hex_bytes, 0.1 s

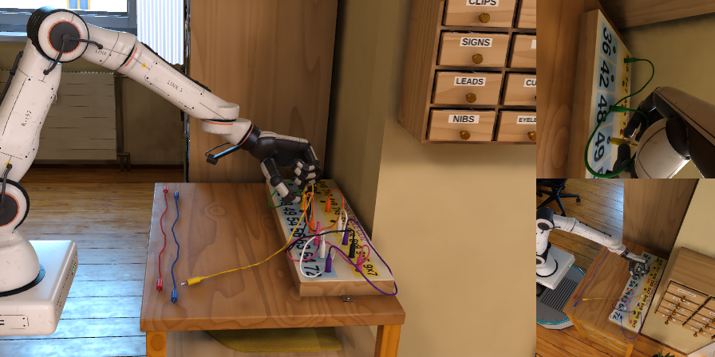R 121 594 1445, 52 70 -49, 68 0 73, 2, tips 25 50 155, 25 85 157, 9 62 108, -14 57 92, -30 55 84. Base. Camera 1438, 2 35 94, 100 -5 0

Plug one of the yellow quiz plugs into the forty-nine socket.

7F17FB7F5800800800FFF8008107FB8077F37FA800800800800800800800800800800800800
